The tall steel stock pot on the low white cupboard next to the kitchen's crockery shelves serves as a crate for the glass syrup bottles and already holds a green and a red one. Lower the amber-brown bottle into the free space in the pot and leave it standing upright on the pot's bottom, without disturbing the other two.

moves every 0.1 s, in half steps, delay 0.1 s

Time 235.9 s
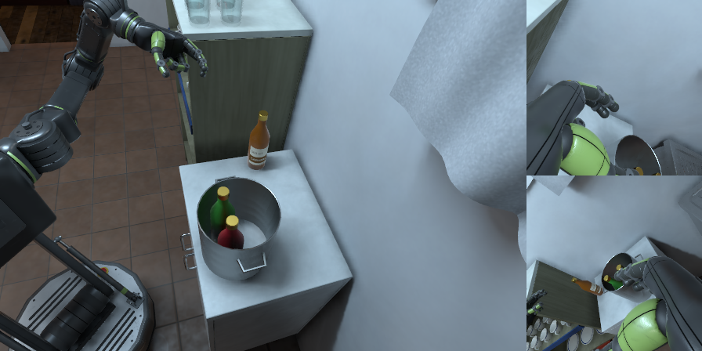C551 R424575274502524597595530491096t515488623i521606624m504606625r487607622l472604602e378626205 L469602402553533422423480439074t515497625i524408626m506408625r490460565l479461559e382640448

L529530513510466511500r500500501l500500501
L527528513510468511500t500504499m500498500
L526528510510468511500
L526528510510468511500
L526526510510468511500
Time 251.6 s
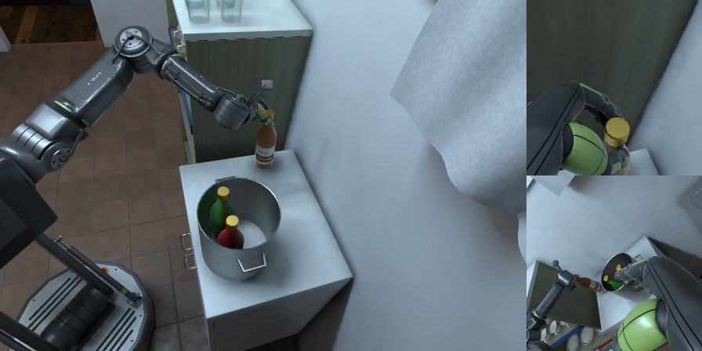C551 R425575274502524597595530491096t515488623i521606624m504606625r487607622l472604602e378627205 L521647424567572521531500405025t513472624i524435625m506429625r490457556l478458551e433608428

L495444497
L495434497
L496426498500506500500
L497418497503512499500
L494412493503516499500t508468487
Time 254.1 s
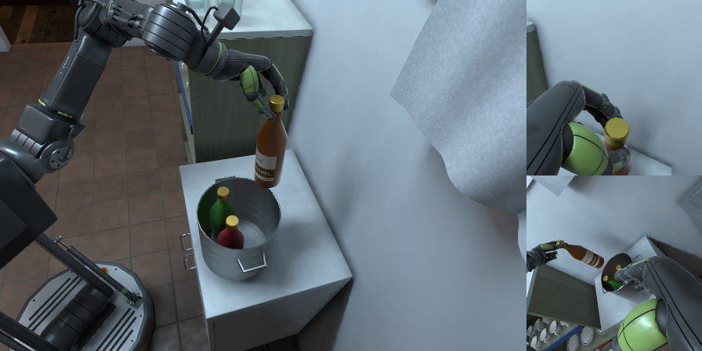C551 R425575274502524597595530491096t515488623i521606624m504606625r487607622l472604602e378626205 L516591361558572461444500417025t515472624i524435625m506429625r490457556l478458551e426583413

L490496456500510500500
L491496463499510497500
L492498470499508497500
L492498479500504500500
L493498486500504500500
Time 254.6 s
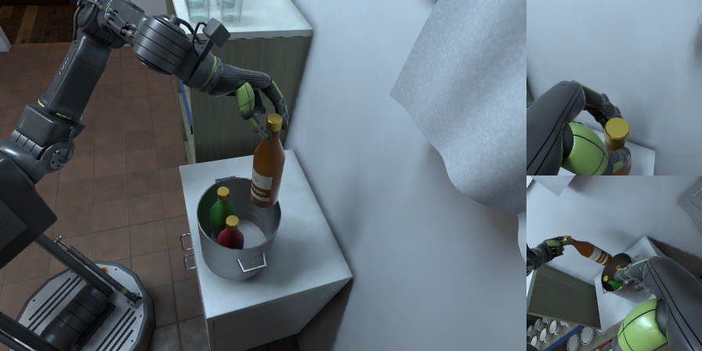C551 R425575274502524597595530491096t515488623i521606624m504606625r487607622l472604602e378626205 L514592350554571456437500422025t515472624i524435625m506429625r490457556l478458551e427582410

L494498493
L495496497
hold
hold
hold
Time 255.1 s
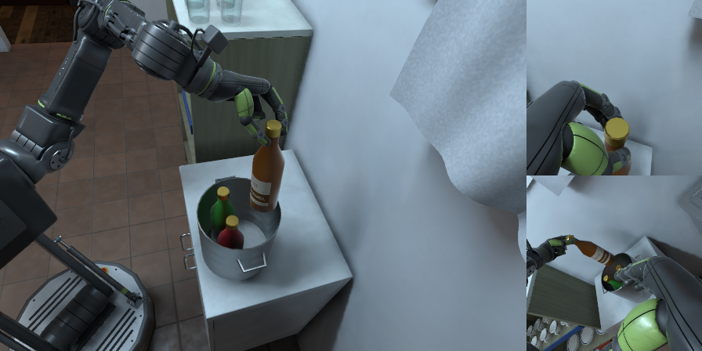C551 R424575274502524597595530491096t515488623i521606624m504606625r487607622l472604602e378626205 L514593349554572455436500423025t515472624i524435625m506429625r490457556l478458551e428582410

hold
L494492499
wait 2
L494502499
L491516500
L491532500
L489544499
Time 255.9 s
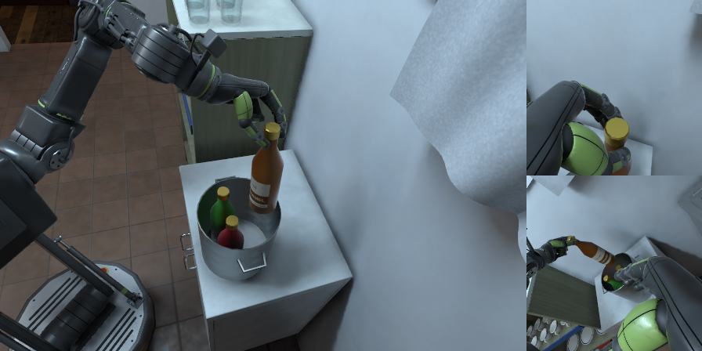C551 R424575274502524597595530491096t515488623i521606624m504606625r487607622l472604602e378626205 L514596349554572455436500423025t515472624i524435625m506429625r490457556l478458551e428583411

L490558498
L492570498
L494584499
L494594499499500502500i497518493
L494594499
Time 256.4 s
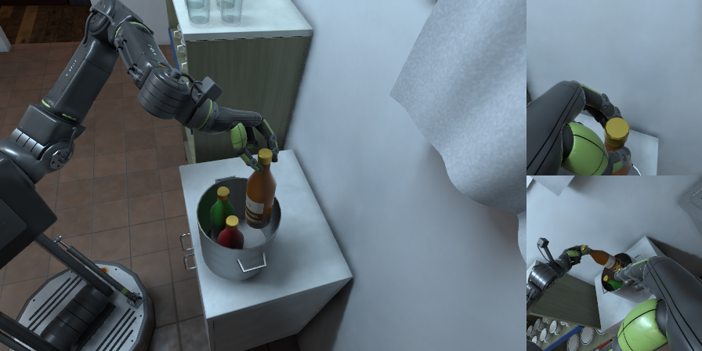C551 R424575274502524597595530491096t515488623i521606624m504606625r487607622l472604602e378626205 L513617349554572456436501423025t515472624i524435625m506429625r490457556l478458551e431589416

L494588499
L493576501
L493566501
L494554499
L494542499
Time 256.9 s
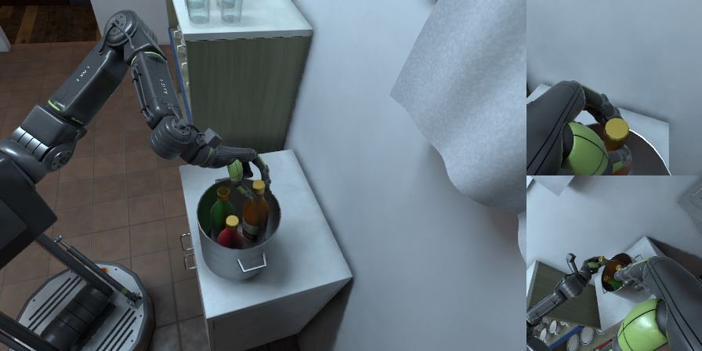C551 R425575274502524597595530491096t515488623i521606624m504606625r487607622l472604602e378626205 L513641349554572455436500423025t515472624i523435625m506429625r490457556l478458551e436596417

L496530500
L496518500
L496508500
L494502499
L496500500
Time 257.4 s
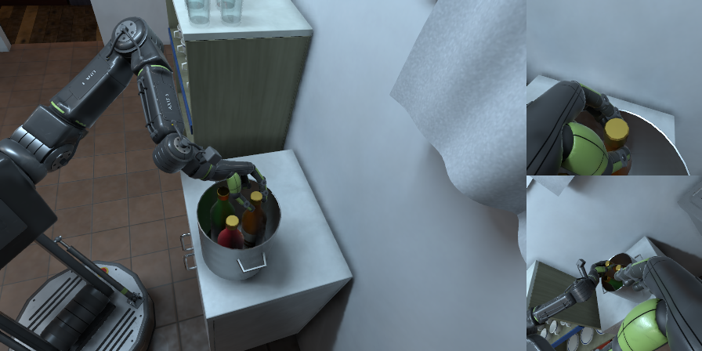C551 R425575274502524597595530491096t515488623i521606624m504606625r487607622l472604602e378626205 L513648349554572455436500423025t515472624i523435625m506429625r490457556l478458551e438598417

L496500500
hold
hold
L497502501t503483495i499509497m500507498
L497500501t499500500i499500500m500501500
Lt500502500i500498500m500498500
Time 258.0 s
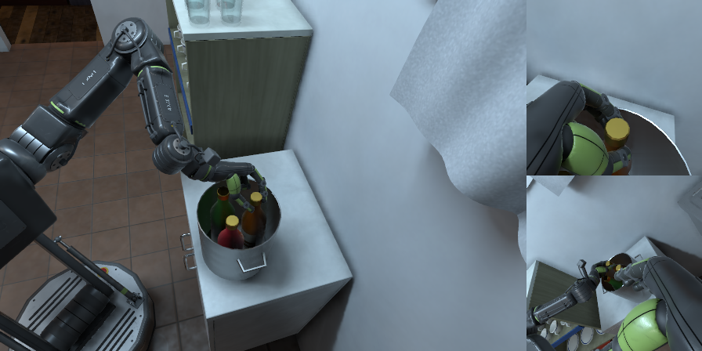C551 R424575274502524597595530491096t515488623i521606624m504606625r487607622l472604602e378626205 L513649349554571456436501423025t516472624i524435625m506429625r490457556l478458551e438598417

L496498500t499504500i500496500m500496500
L497496501t500511500i500488500m500489501r500501502l500501501
L497492501t499514500i500485500m500488501r500503503l500500503
L498490499i500489500m500494501r500502506l500501504
L498488499t500503500i500497500m500501500r500501504l501503504
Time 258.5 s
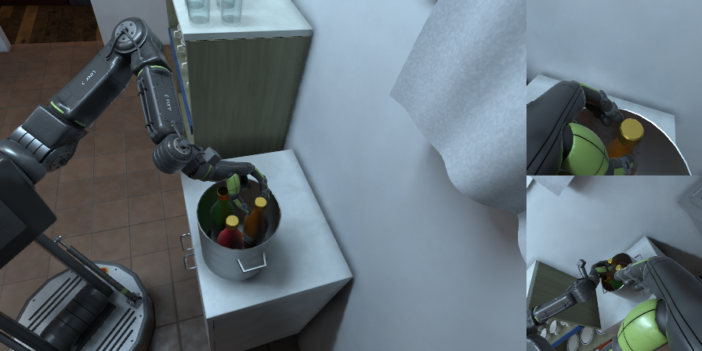C551 R424575274502524597595530491096t515488623i521606624m504606625r487607622l472604602e378626205 L513648349554572456436500423051t515486624i523421626m506418626r490459558l478459553e438597417

L498480499l501502505
L496472500t500498500r500500502
L492460503r500500502
L490448507t500499500r500500502l500500502
L483436514r500500502
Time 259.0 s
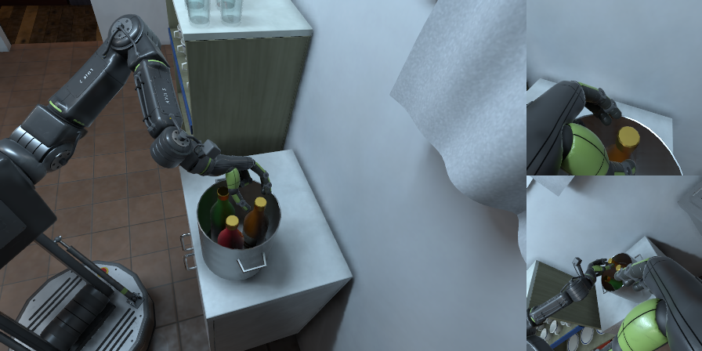C551 R424575274502524597595530491096t515488623i521606624m504606625r487607622l472604602e378626205 L512641349554572455436500423051t515486624i523420626m506420626r490460563l479461558e435596418

L473430521r500500502
L462426529r500500502
L453426536
L451436539
L452448537501500498500
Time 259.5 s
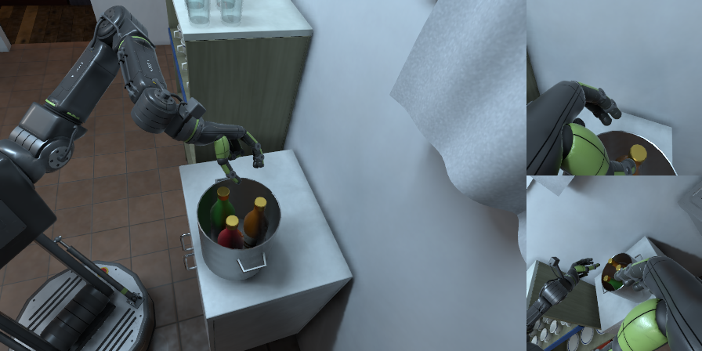C551 R424575274502524597595530491096t515488623i521606624m504606625r487607622l472604602e378626205 L503623357554571455436500423051t515486624i523420626m506420626r490460566l478461560e425597427

L459462532
L466472526
L476480518
L484486510
L491492505
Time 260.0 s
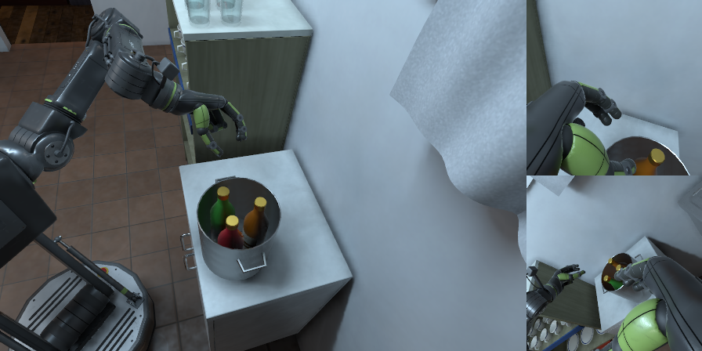C551 R424575274502524597595530491096t515488623i521606624m504606625r487607622l472604602e378626205 L494615364554571455436500423051t515486624i523420626m506420626r490460566l478461560e420602432

hold
hold
hold
hold
hold
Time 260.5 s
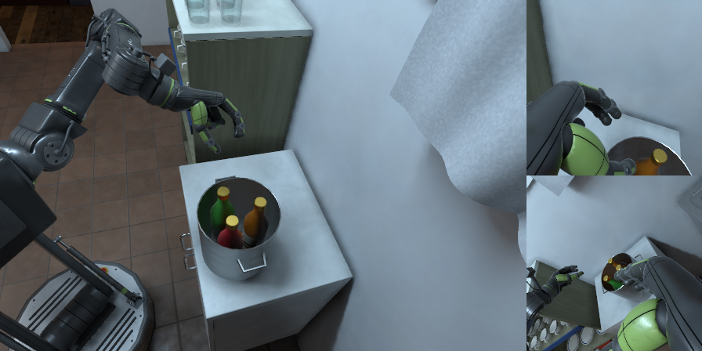C551 R424575274502524597595530491096t515488623i521606624m504606625r487607622l472604602e378626205 L494614365554571455436500423051t515486624i523420626m506420626r490460566l478461560e420602433

L498498499
hold
hold
hold
hold
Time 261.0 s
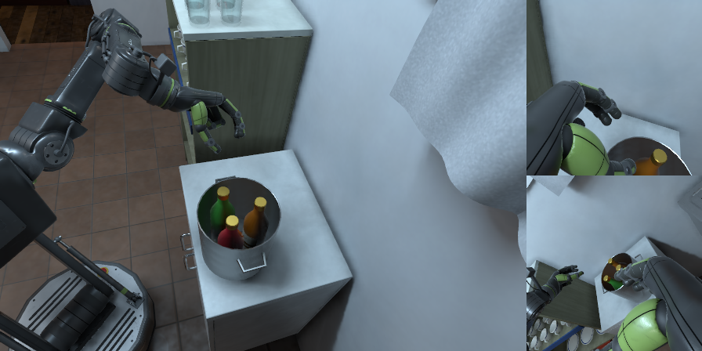C551 R424575274502524597595530491096t515488623i521606624m504606625r487607622l472604602e378626205 L494614365554571455436500423051t515486624i523420626m506420626r490460566l478461560e420602433

done
